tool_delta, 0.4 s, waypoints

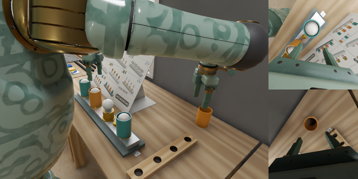R 282 367 604, 0 100 0, 6 0 -100, 80. L -187 346 782, 0 100 0, 40 -1 92, 71. Base. Camera 1298, 1 48 88, 100 -2 0

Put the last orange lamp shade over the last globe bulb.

R535497518501501494499 L500500500500500501500 B500500500
